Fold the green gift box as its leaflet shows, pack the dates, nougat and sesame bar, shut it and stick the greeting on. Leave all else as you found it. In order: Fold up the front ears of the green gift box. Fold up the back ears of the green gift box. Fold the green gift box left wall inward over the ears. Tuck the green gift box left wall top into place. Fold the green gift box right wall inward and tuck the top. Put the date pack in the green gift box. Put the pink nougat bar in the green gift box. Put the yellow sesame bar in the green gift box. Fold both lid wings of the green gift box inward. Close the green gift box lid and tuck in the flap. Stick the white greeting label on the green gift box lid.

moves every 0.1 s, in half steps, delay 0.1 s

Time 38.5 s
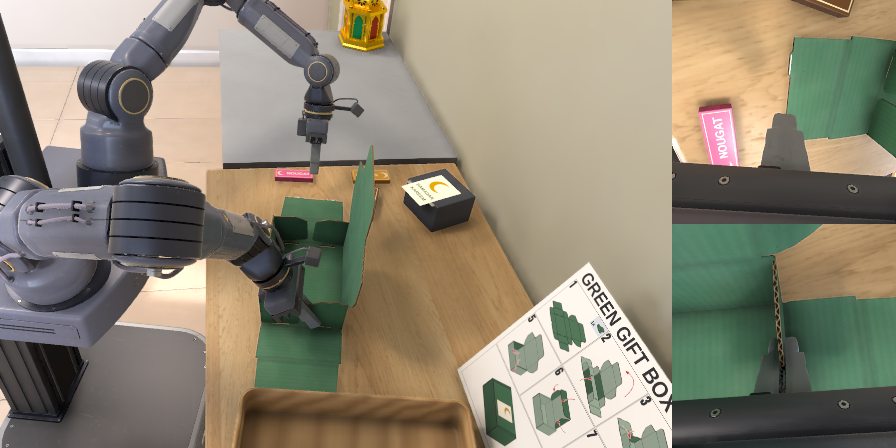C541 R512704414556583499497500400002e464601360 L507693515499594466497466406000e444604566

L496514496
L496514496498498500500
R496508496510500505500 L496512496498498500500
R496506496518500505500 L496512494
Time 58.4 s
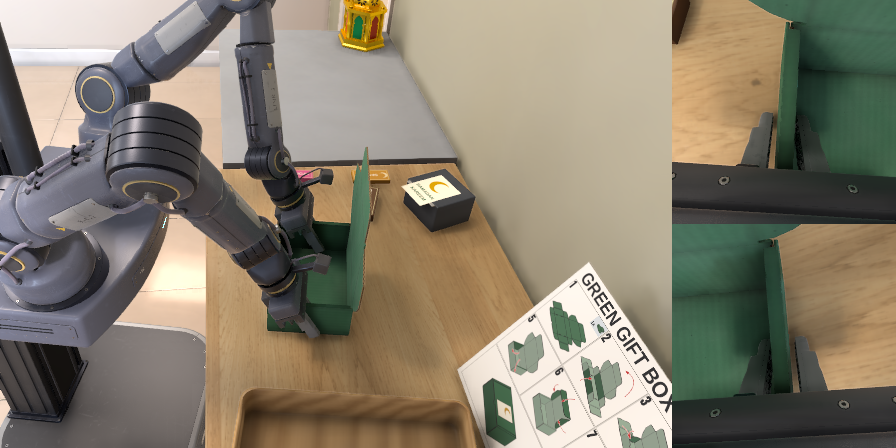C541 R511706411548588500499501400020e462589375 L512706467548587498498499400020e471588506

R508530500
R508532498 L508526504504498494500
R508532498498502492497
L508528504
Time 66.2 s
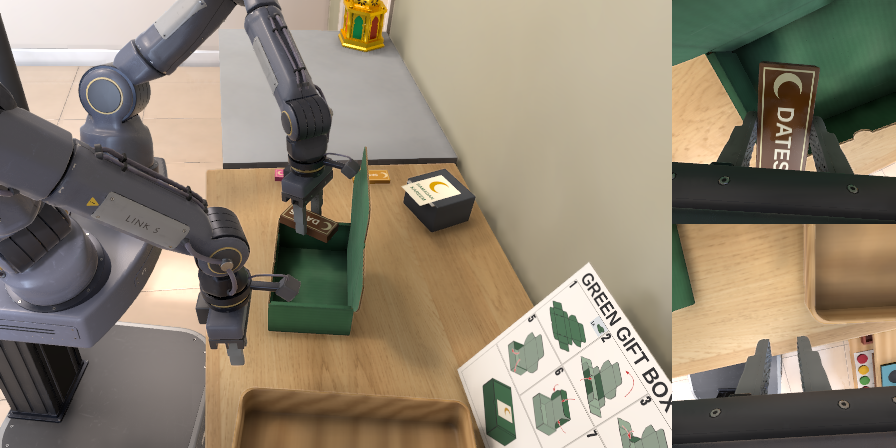C541 R482681377509600500501500400024e421571357 L506683454507600497456500410046e467585518

L522500357500434498500e533532370
L520500363500438498500e525538374
L511500415500462498500
L502498470498486498500
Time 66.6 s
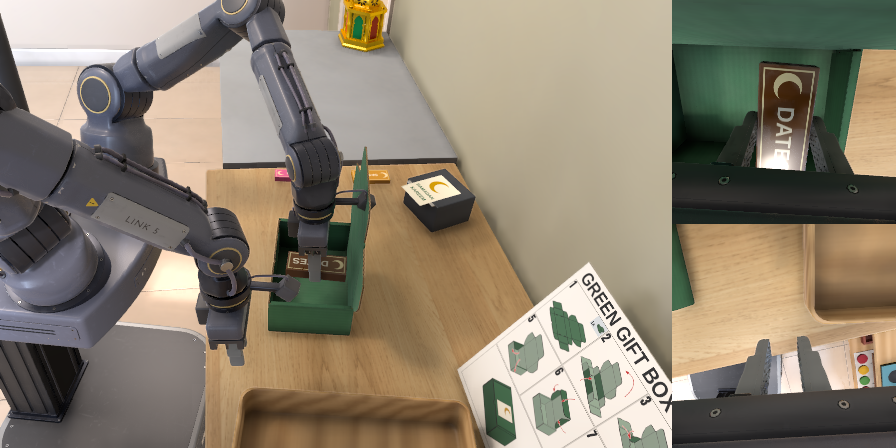C541 R482681377509600500501500400024e421571357 L510684425509600501498501400046e474592492

hold
hold
hold
hold
hold
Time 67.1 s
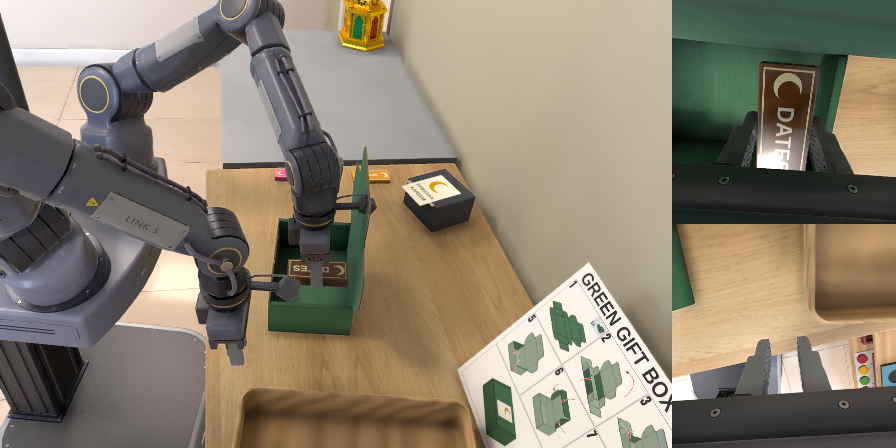C541 R481681377509600500501500400024e421571357 L510684424509600500501500400046e474592488

L500498504
hold
hold
hold
L498538502
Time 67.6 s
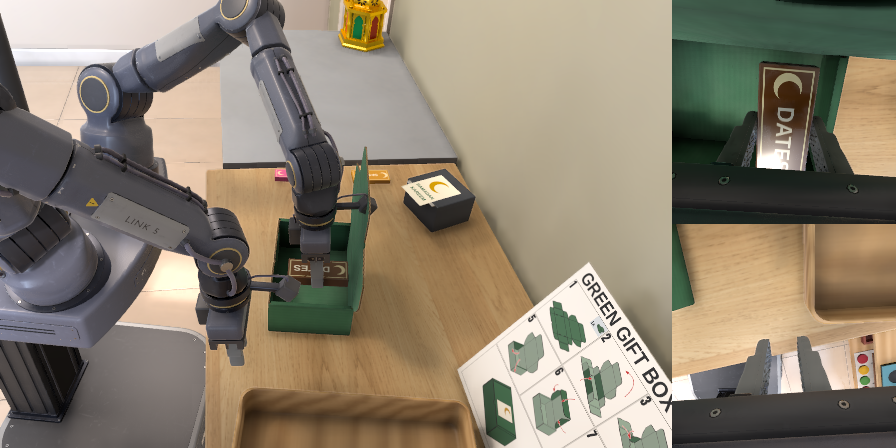C541 R482681377509600500501500400024e421571357 L511684424509600500501500400046e474592488

L498578502
L496596504
L498584502
L498566502
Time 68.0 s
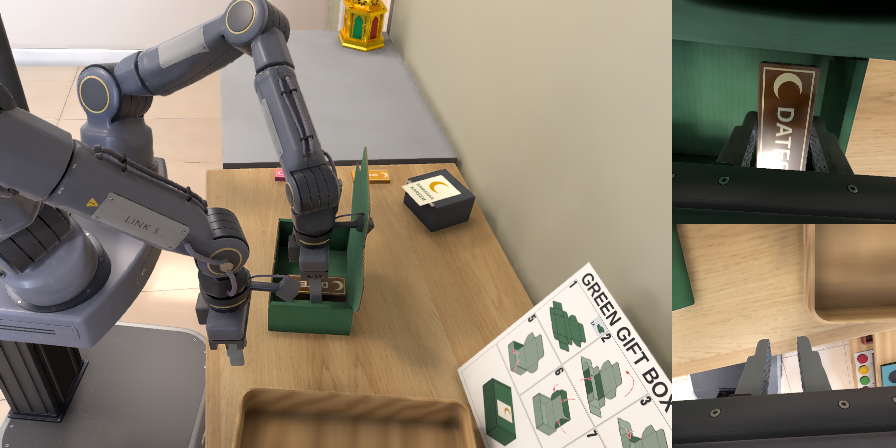C541 R482681377509600500501500400024e421571357 L511696424509600501501500400046e477598485

L498546502
L498522502
hold
hold
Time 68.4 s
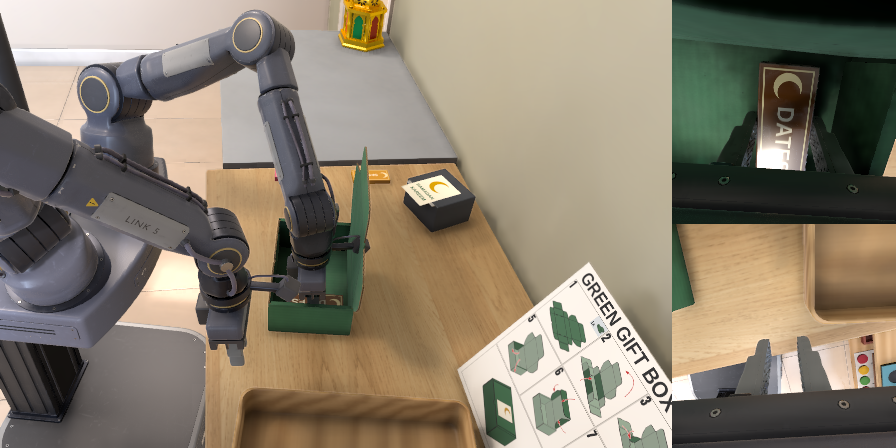C541 R482681377509600500501500400024e421571357 L510707424509600500501500400046e479603483

L498498502
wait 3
R498498502 L498498502500500500510
L498498502500500500508
hold
hold
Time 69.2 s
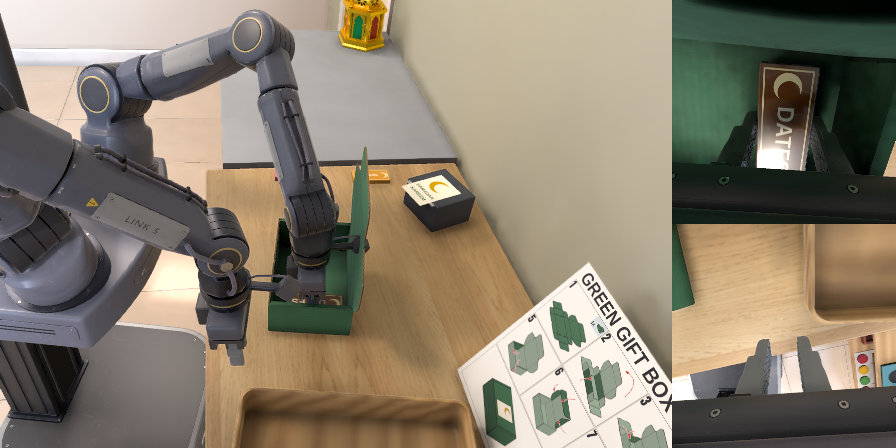C541 R482681377509600500501500400024e421571357 L510707424509600500501500400054e479603483

L498480500
L494432500500500496500
L488392505500500492500
L485384519500500492500
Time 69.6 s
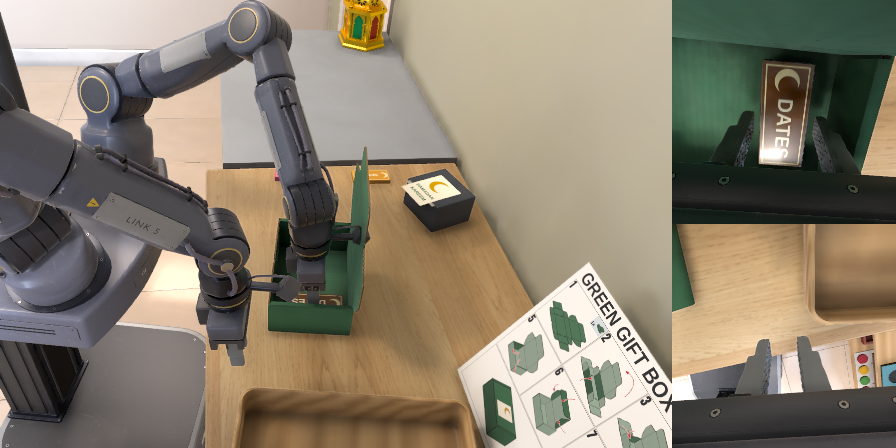C541 R482681377509600500501500400024e421571357 L510698424511599500501500400054e477599484

L485408545500500496495
L485450589e472454580
L483486623500498502500e473464596
L480498643e466466602
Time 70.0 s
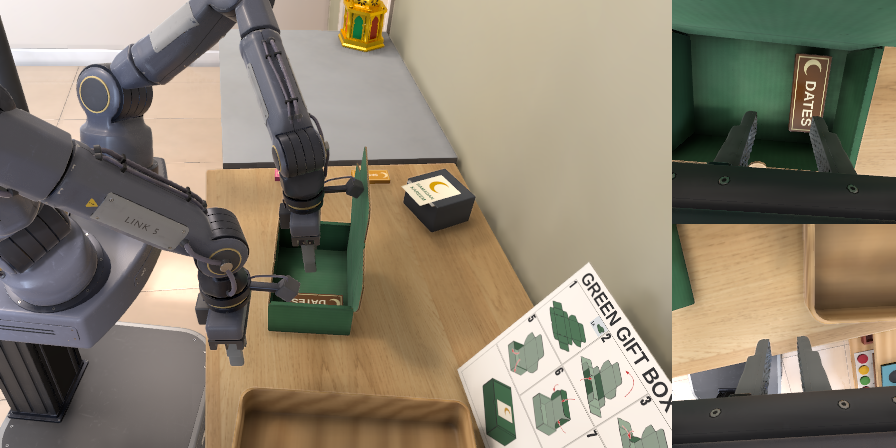C541 R481681377509600501501500400024e421571357 L507683437514599500501500400049e469586495

L478498643500498502500e457468599
L480500641502498502500e453472593
L480502641e449476587
L480500639500498502500
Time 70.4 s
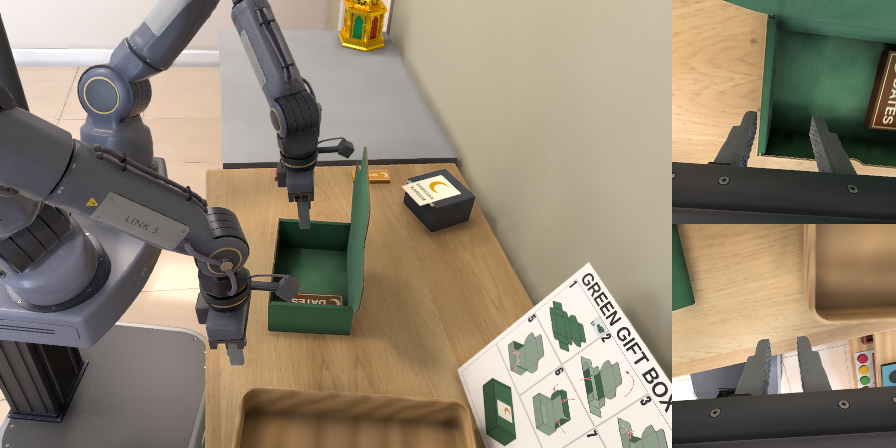C541 R481681378509600500501500400024e421571357 L503683466513599500502500400049e461579515

L480500639500498502500
L480500639500498502500
L480500639500498504500
L480500641
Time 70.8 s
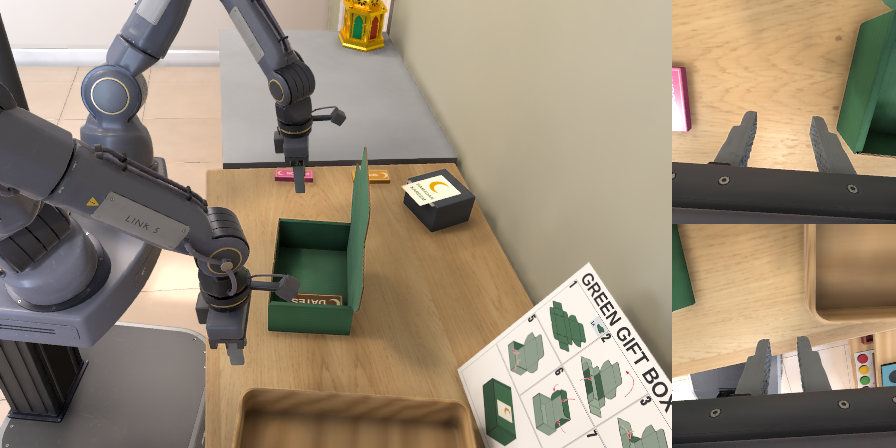C541 R481681378509600500501500400024e421571357 L499683494511599500503500400049e448574531

L482502637502498502500
L481508633502498502500
L484528609
L490568575500498502500e520532535
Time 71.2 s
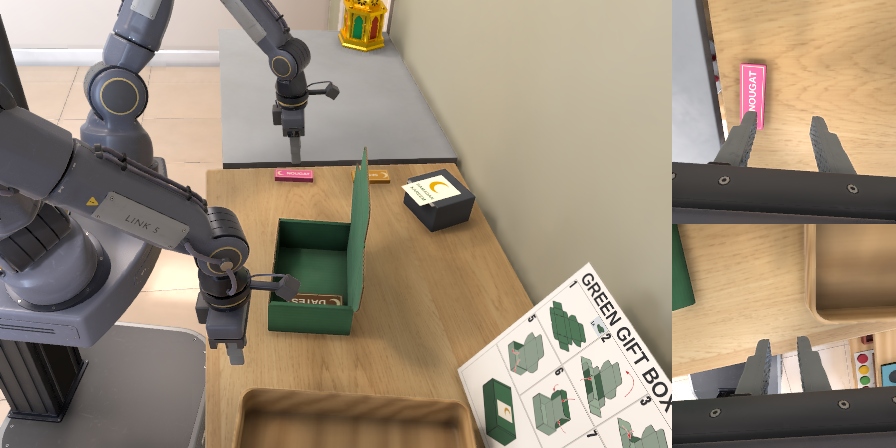C541 R481681378509600500501500400024e421571357 L496684522509600501505500400049e436572539

L494584536e544542530
L497558512
hold
hold
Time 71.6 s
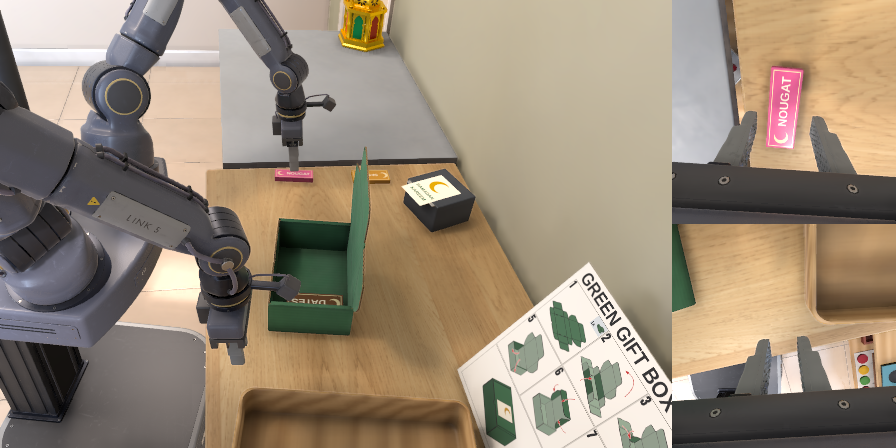C541 R482681378509600500501500400024e421571357 L495697530509600500505500400049e441579545

hold
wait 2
L500500498
hold
hold
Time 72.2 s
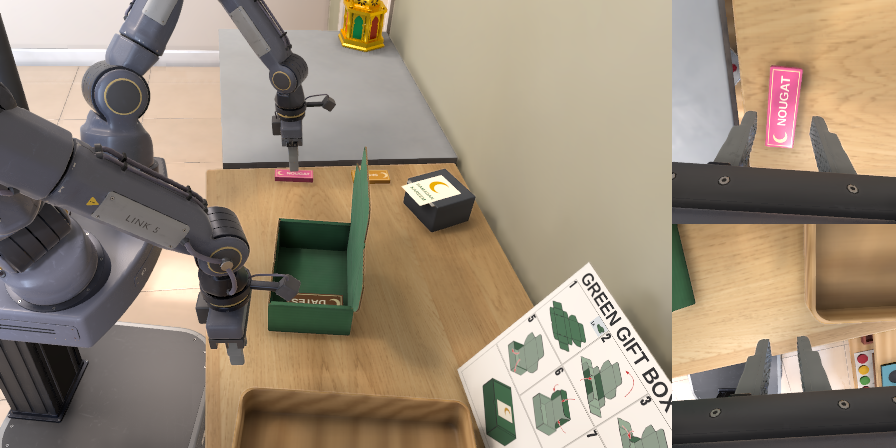C541 R482681378509600500501500400024e421571357 L495697529509600501505500400049e441579545

hold
L496518500500500500494
L494538500
L494550502
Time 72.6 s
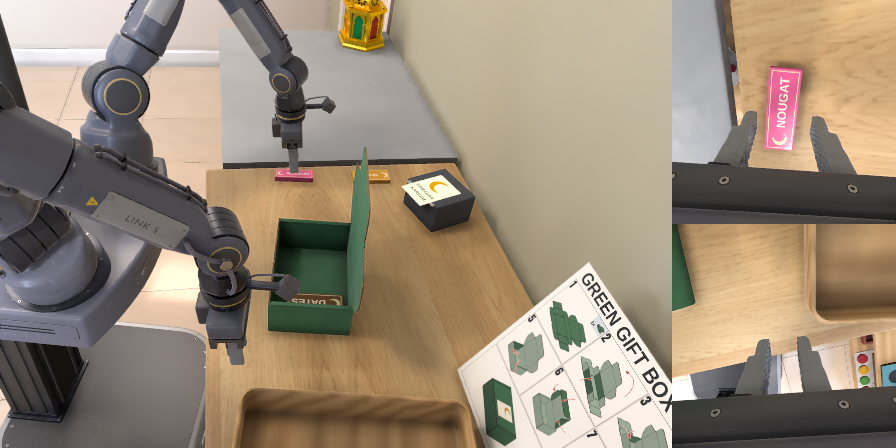C541 R481681378509600500501500400024e421571357 L495700529509600501505500400049e442579545

L496546502
L496530502500500498494
hold
L498498500500500500494
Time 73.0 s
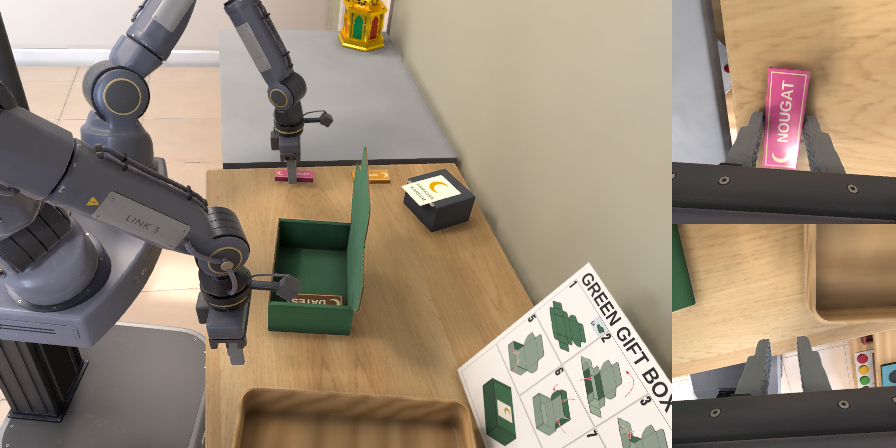C541 R482681378509600500501500400024e421571357 L494708530509600500505500400037e448584545

hold
L500498500500500500494
hold
L498490500500500500494
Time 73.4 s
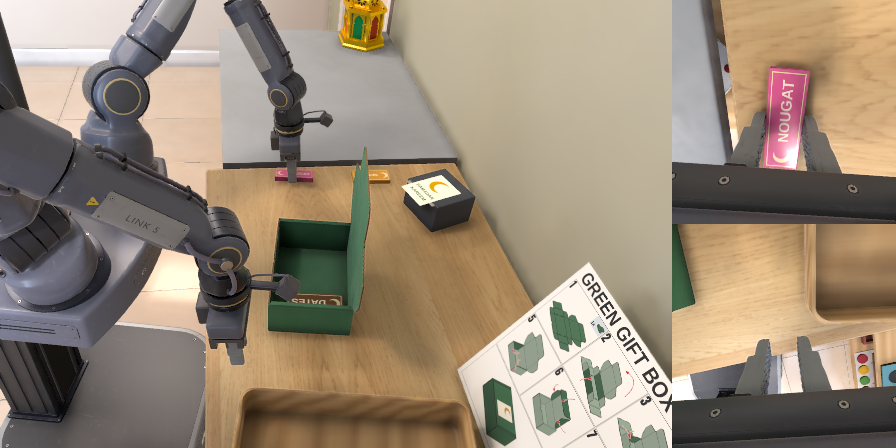C541 R482681378509600500501500400024e421571357 L494708530509600500505500400033e448584545

L498444500
L500398496
L501382482
L504402462
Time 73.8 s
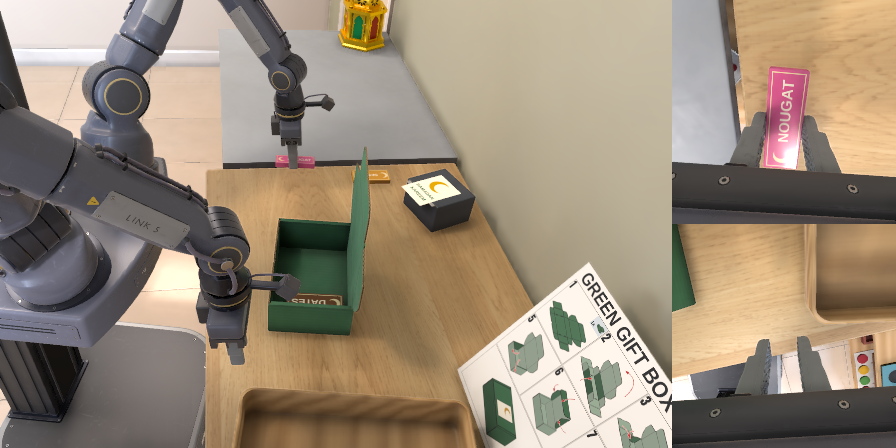C541 R481681378509600500501500400024e421571357 L494694529509600501505500400032e441578544

L514436425500502500500
L520466393e525496477
L523490369500502500500e555510473
L522498363500502500500
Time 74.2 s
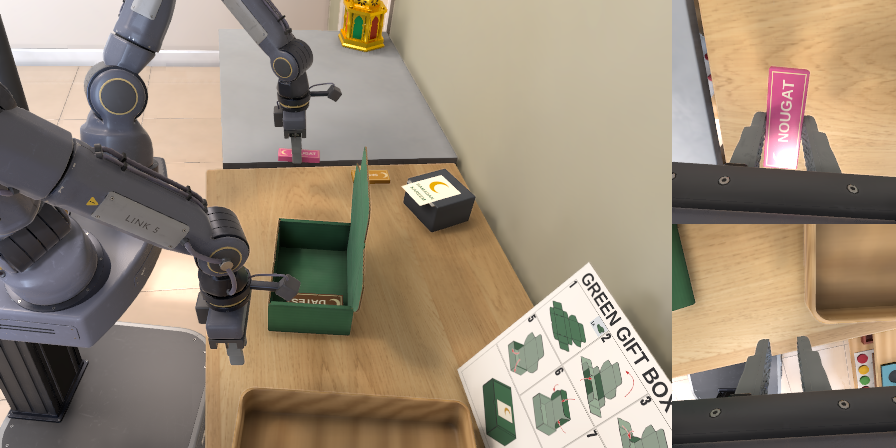C541 R482681378509600500501500400024e421571357 L497683512509600501504500400032e437573539

L524500356
L524500358500502498500
L524500356498504498500
L524500356
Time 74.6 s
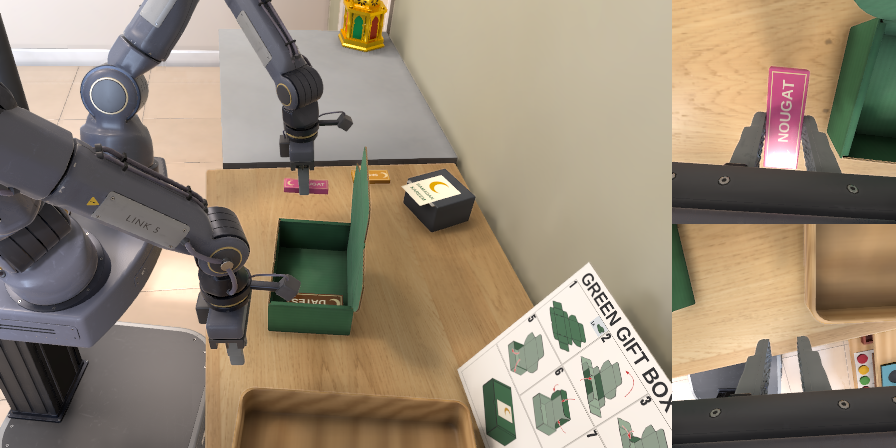C541 R482681378509600500501500400024e421571357 L502683483509600501503501400032e452576529

L524500358e568534420
L524500358500502500500e563538414
L524500362e555540409
L523500371
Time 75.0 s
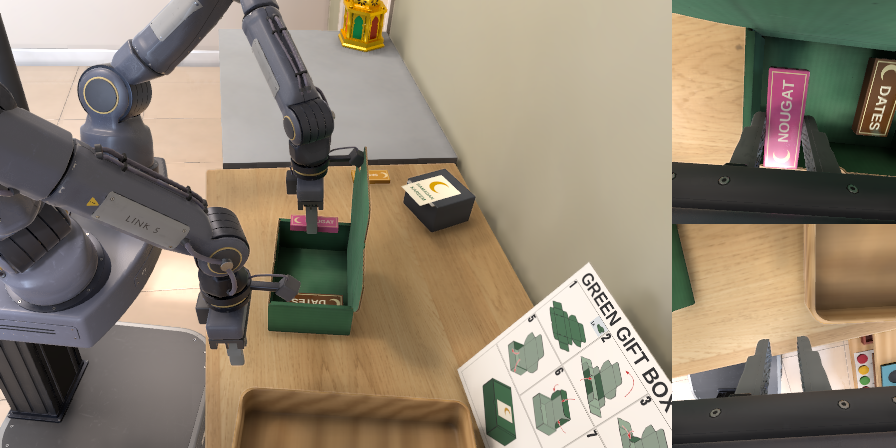C541 R482681378509600500501500400024e421571357 L508683454508600501501501400032e465582512

L513500419498502498500
L504498470
hold
L498498504
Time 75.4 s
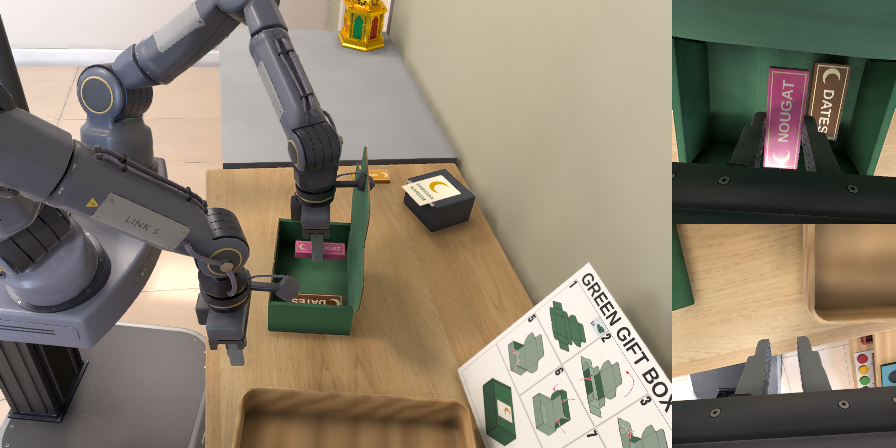C541 R481681377509600500501500400024e421571357 L510684439509600500501500400032e471587499

hold
hold
L498498504
hold
hold
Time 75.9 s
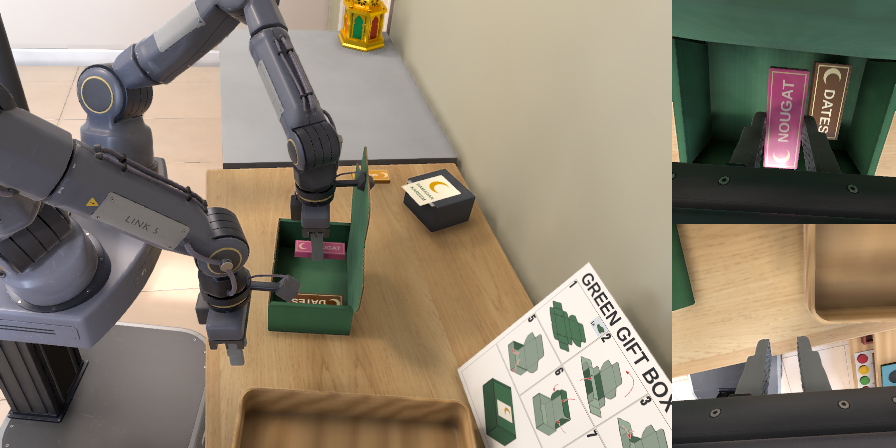C541 R481681377509600500501500400024e421571357 L510684440509600500500500400032e471587499

hold
L498538502
L498578502
L498596502
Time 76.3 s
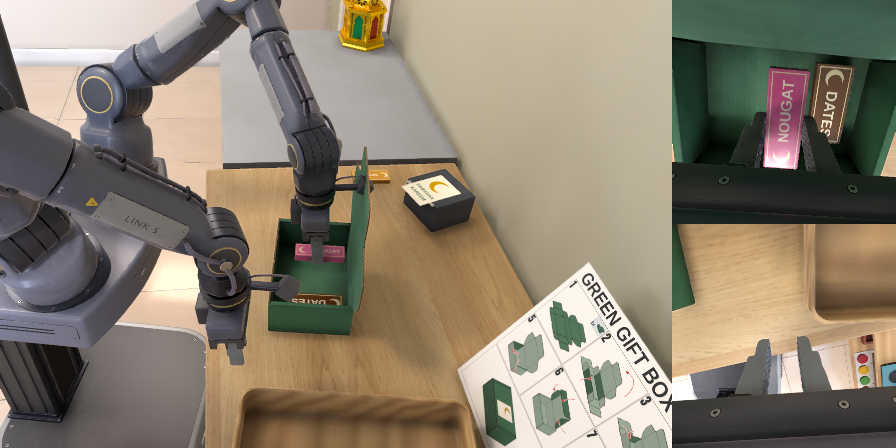C541 R481681377509600500501500400024e421571357 L510689440509600500500500400032e472588499

L498586500500500500500
L498566500e525538485
L498544500e518528491
L498520500
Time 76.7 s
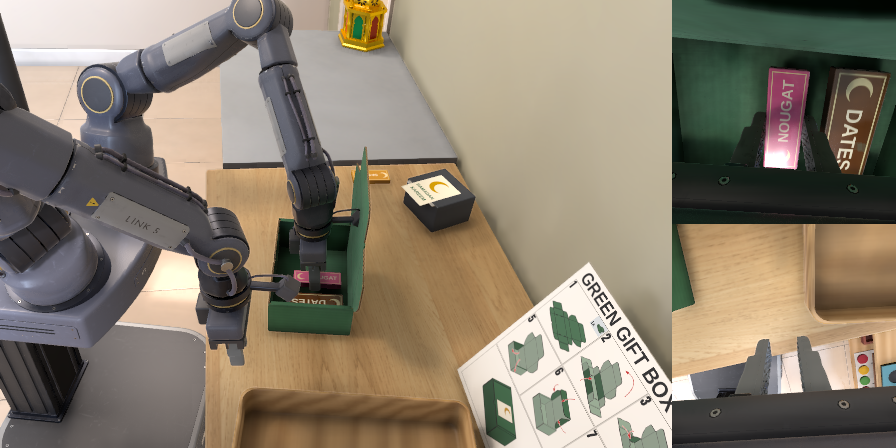C541 R482681377509600500501500400024e421571357 L510705440509600500500500400032e478597494

hold
L498500502
hold
L498500502500500500510
L498500502500500500508
hold
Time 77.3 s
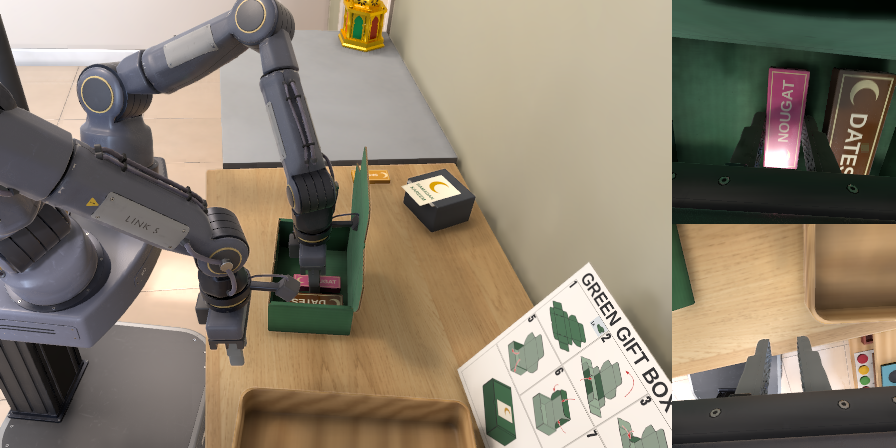C541 R481681377509600500501500400024e421571357 L510707440509600500500500400032e478598494

hold
L498490500
L494444500500500496500
L490396503500500492500
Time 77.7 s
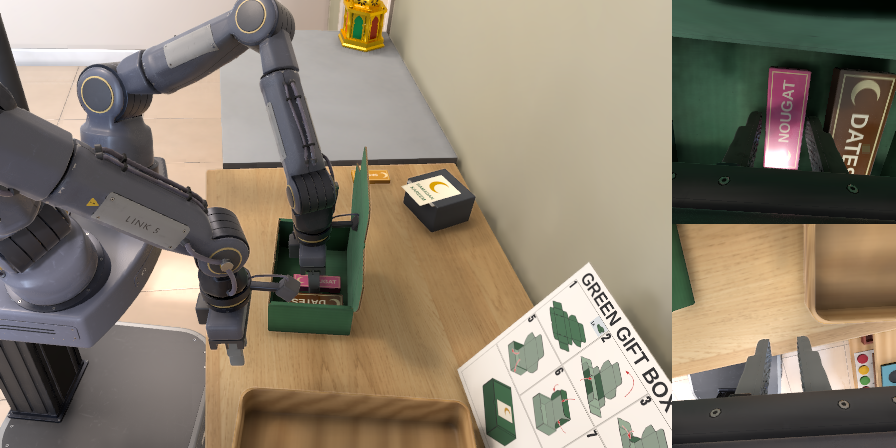C541 R482681377509600500501500400024e421571357 L510707440509600500501500400040e478598494

L491378515500500492500
L492396537500498494519
L500438578e462462570
L507476618500496500500e469478588
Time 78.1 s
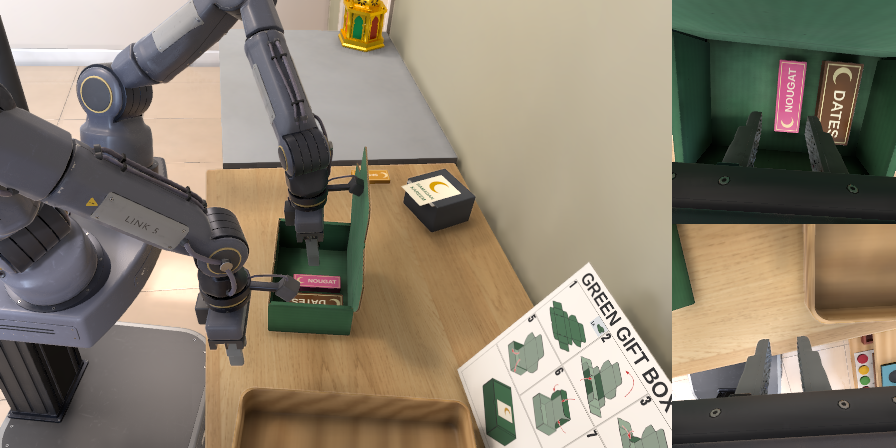C541 R481681377509600501501500400024e421571357 L509686443514599500501500400040e469585500

L510498644500496502500
L510500646500496502500
L508502646500496502500
L510502644500496502500
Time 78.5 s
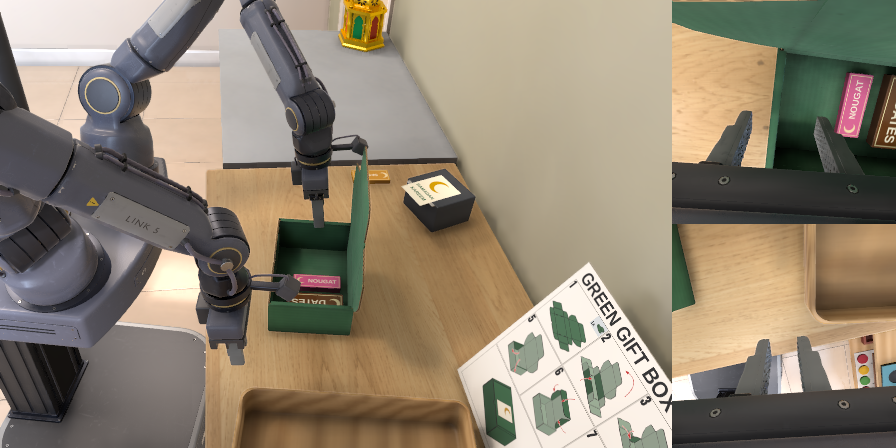C541 R482681378509600500501500400024e421571357 L511683469513599500503500400059e461580519

L510500644502496502500
L512500644502496502500e466504566
L526500637500496502500
L545500628500494502500
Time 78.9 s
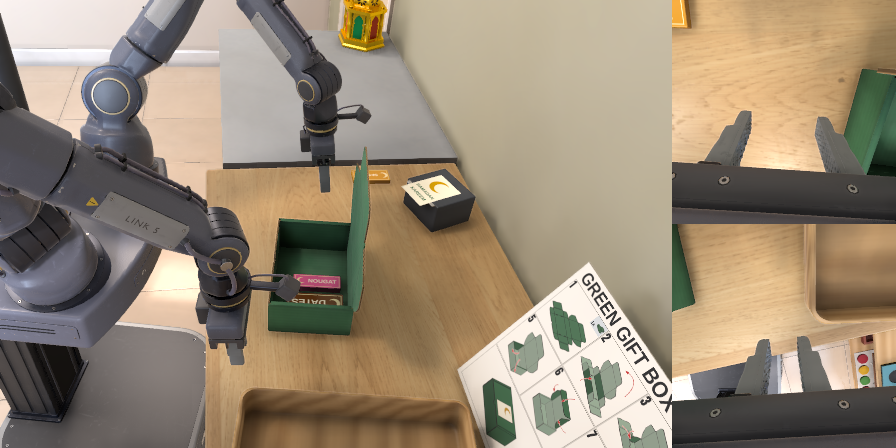C541 R481681378509600500501500400024e421571357 L513683498512599501506500400059e453579533

L572500608500496502500
L592500597502496502500
L603506588500496502500
L596518577500496502500
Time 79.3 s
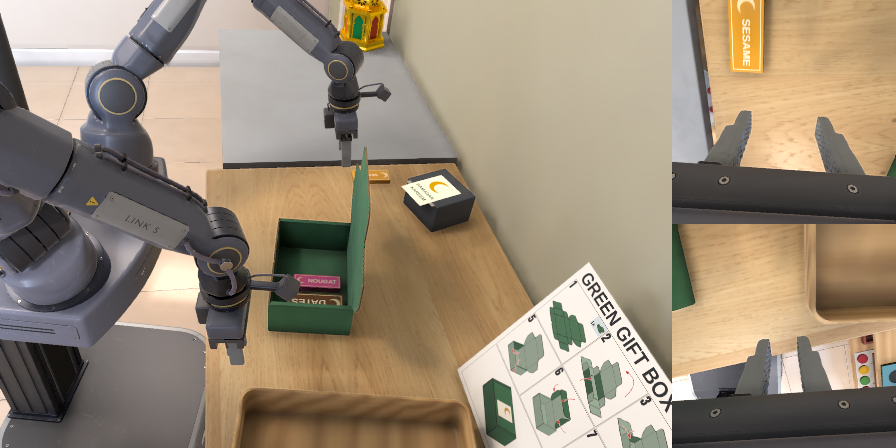C541 R481681378509600500501500400024e421571357 L527683522510599501509500400059e455586541

L567554554500496500500
L538584530502496500500
L513566509e528546504
L504528500
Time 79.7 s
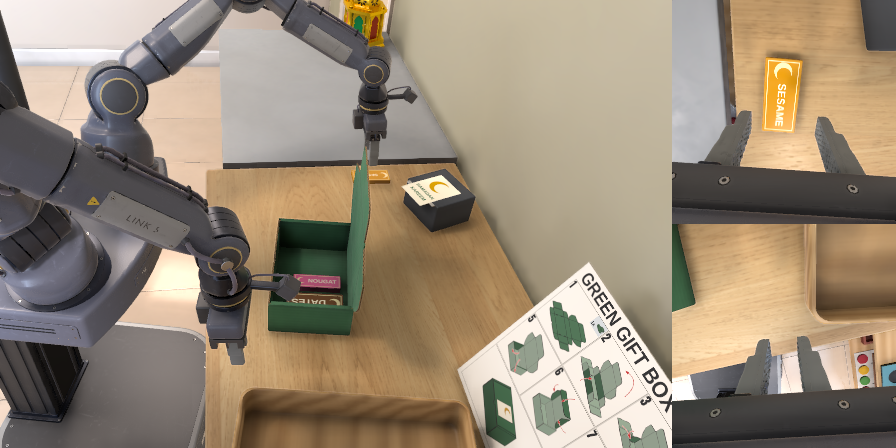C541 R482681378509600500501500400024e421571357 L541693534508600501512500401059e466600542

hold
hold
hold
hold
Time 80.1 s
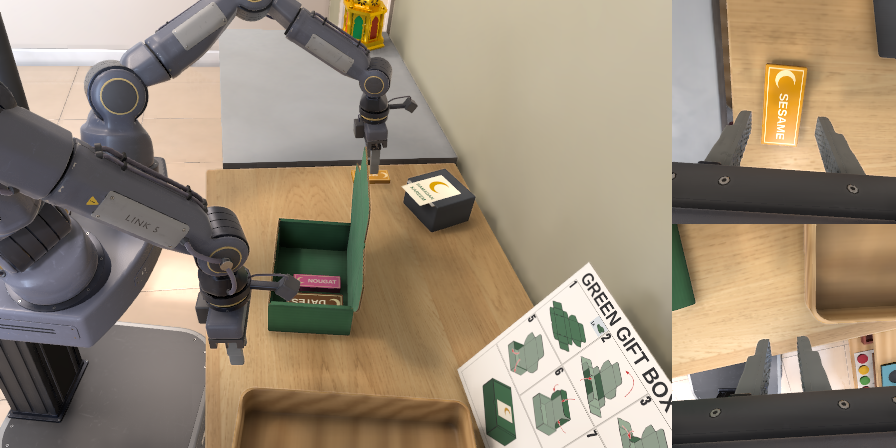C541 R481681378509600500501500400024e421571357 L542697534509600501512500401059e468603543

L498496498
hold
hold
L498498498
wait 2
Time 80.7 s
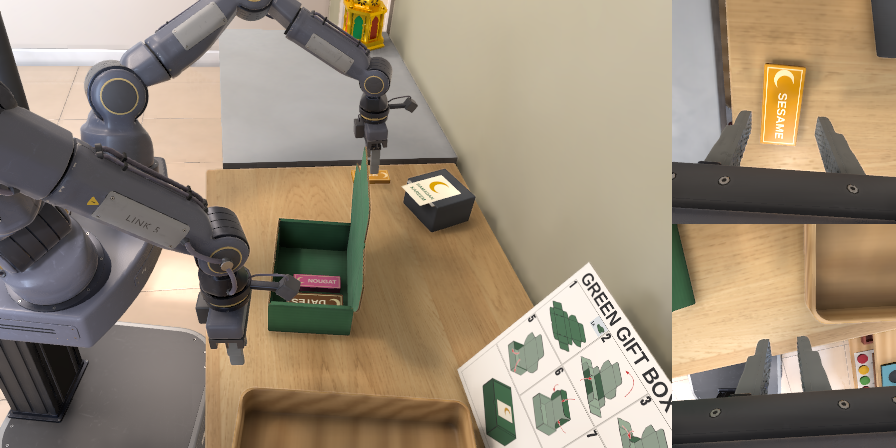C541 R482681378509600500501500400024e421571357 L542697533509600501512500401059e468602543

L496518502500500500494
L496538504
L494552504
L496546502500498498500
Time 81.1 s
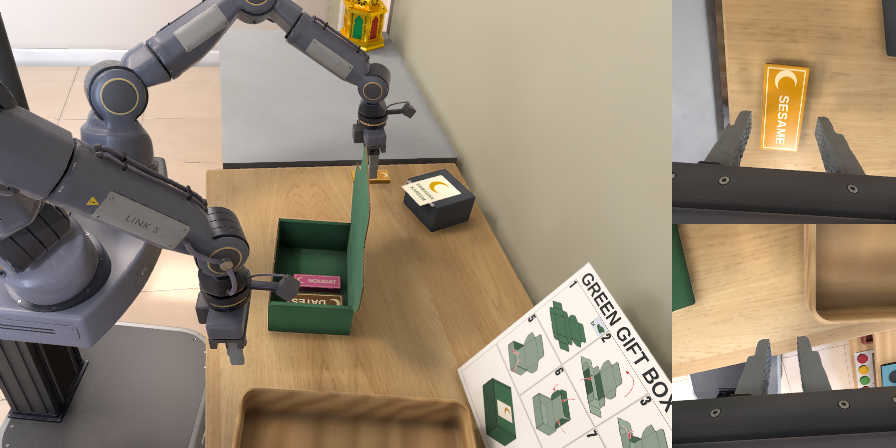C541 R482681378509600500501500400024e421571357 L542702534509600501512500401059e469604543

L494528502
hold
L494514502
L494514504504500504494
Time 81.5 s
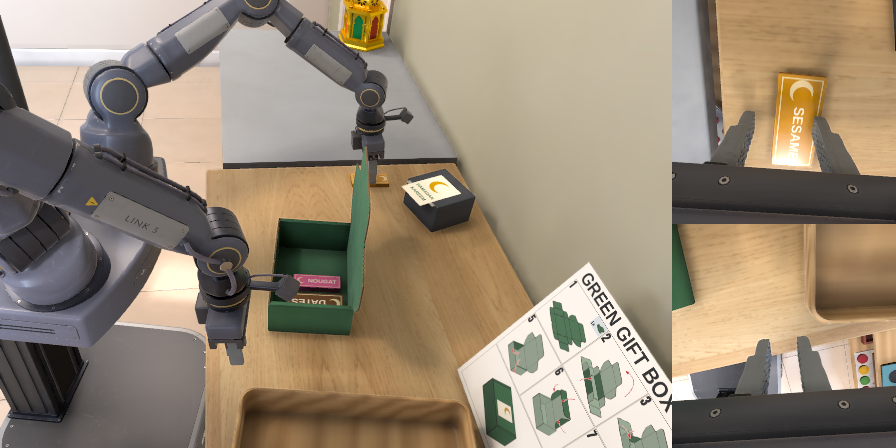C541 R481681378509600500501500400024e421571357 L542705534510599500513499401054e469606544

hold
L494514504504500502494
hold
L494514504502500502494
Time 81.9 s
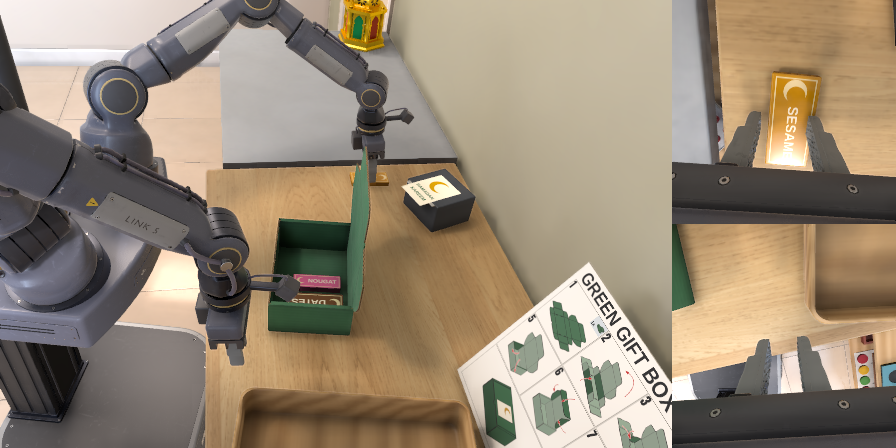C541 R481681378509600500501500400024e421571357 L542705534510600500513499401042e470607543

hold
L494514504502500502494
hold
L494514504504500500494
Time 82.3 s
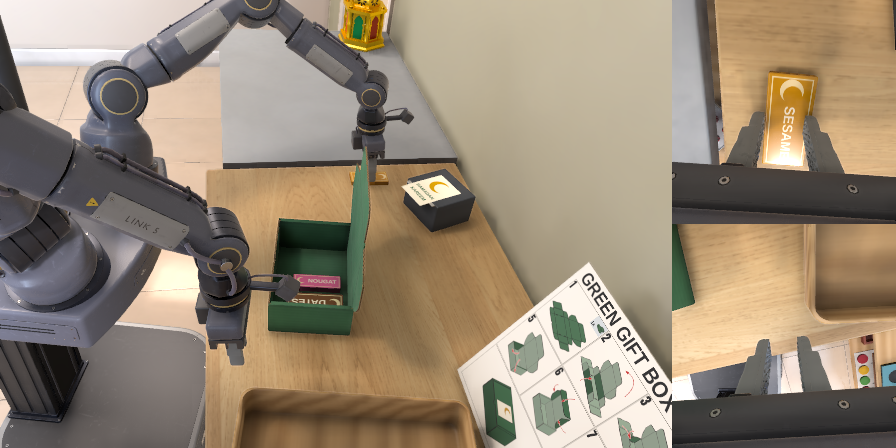C541 R481681378509600500501500400024e421571357 L542705534509600500513499401036e470607544

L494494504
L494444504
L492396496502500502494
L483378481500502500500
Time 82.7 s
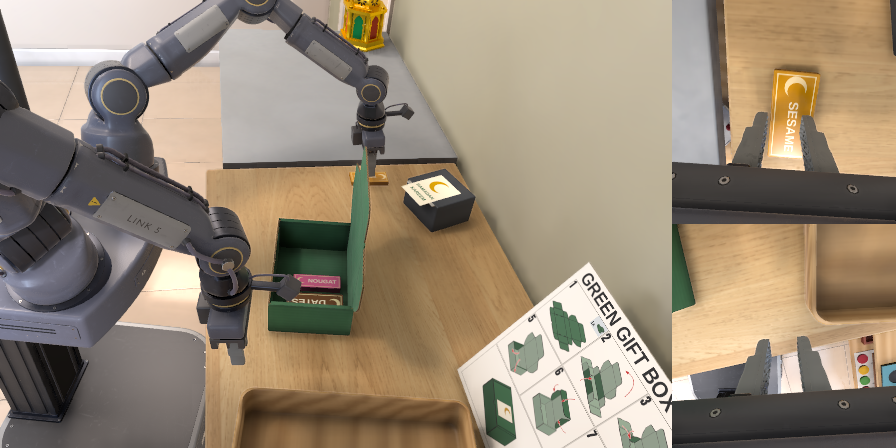C541 R482681378509600500501500400024e421571357 L541699534509600501513500401024e468604543

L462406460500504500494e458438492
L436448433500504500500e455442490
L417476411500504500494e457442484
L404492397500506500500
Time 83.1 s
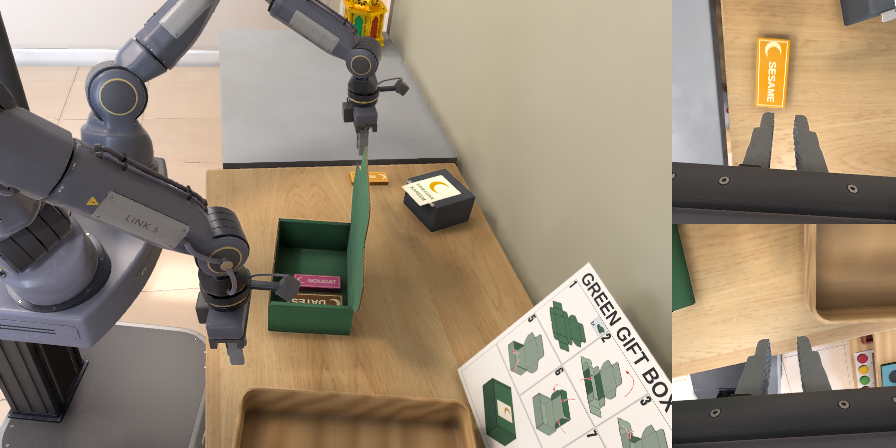C541 R481681378509600500501500400024e421571357 L532683524509600501511500401012e459591541

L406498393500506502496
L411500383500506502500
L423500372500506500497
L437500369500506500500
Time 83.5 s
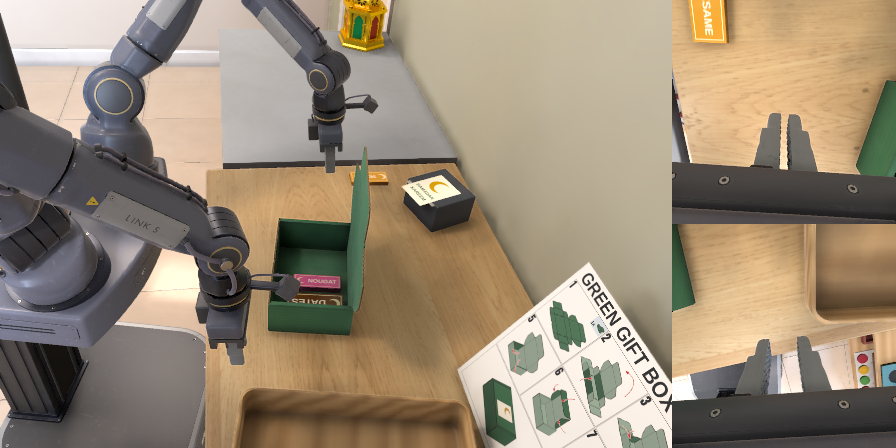C541 R481681378509600500501500400024e421571357 L514682501509600501507501400000e453580535

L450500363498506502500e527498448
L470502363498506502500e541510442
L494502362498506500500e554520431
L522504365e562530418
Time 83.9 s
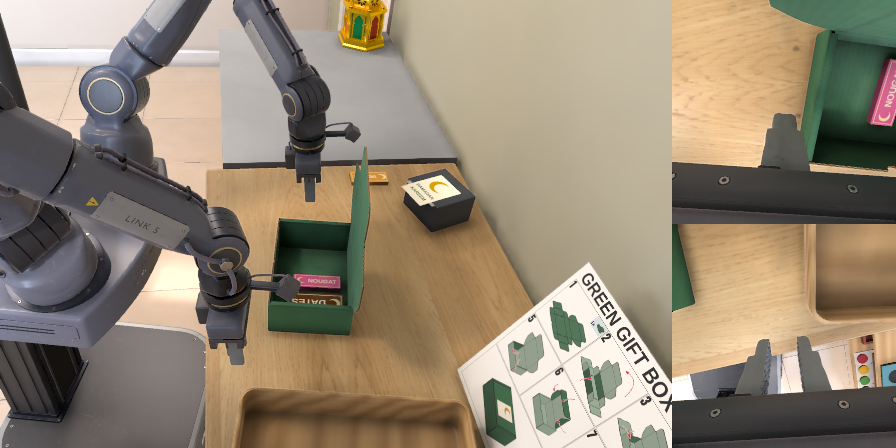C541 R482681378509600500501500400024e421571357 L505683473509600501503501400000e457578524

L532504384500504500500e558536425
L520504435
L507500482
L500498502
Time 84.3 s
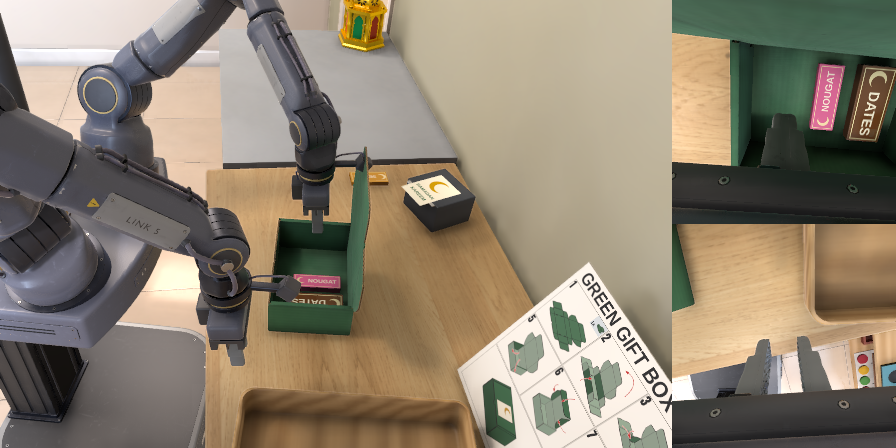C541 R482681377509600500501500400024e421571357 L510684454508600501500501400000e467584510

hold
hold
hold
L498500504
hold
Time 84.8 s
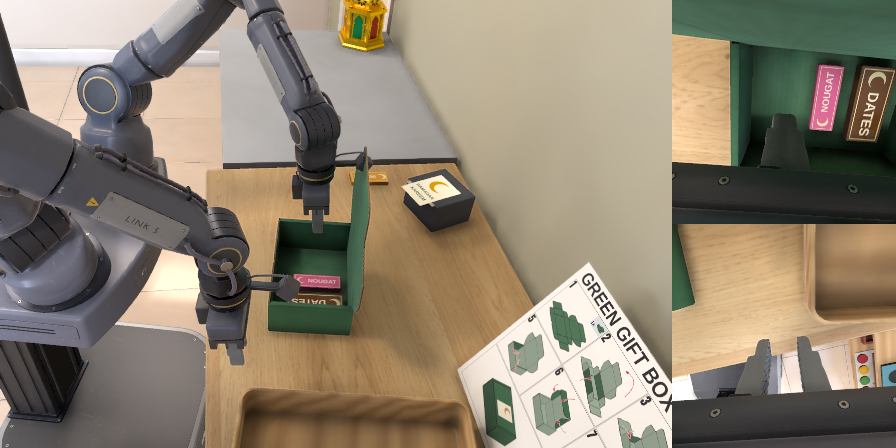C541 R481681378509600500501500400024e421571357 L510683454509600501500501400000e468584510

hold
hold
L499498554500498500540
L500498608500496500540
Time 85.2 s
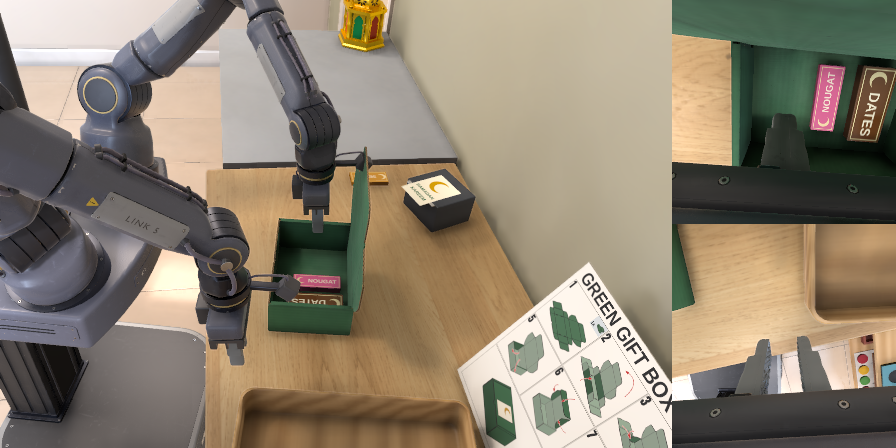C541 R482681377509600500501500400024e421571357 L510684455509600501500501400000e467584510

L500498642500494500540
L498498638500496500540
L498498636500496500540
L501500630500496500533e456496567
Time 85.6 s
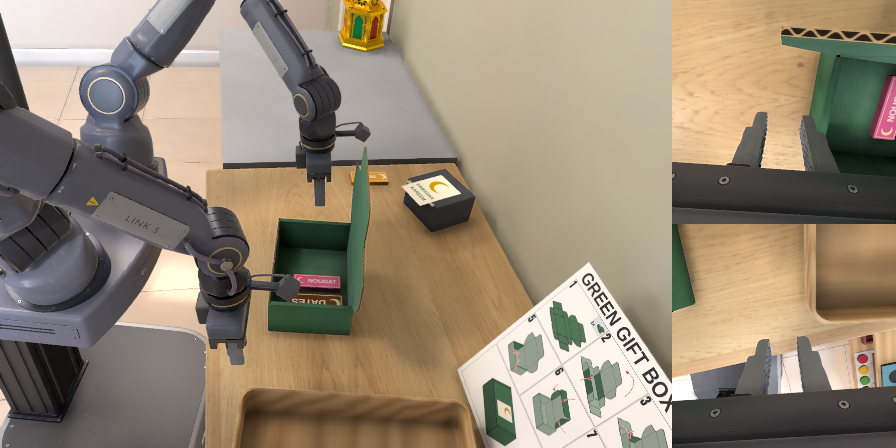C541 R481681378509600500501500400024e421571357 L510683482509600501503500400037e459580524

L521500615500496500500e473506556
L543498592500496500500
L577498554500496500500
L606500528500496500500
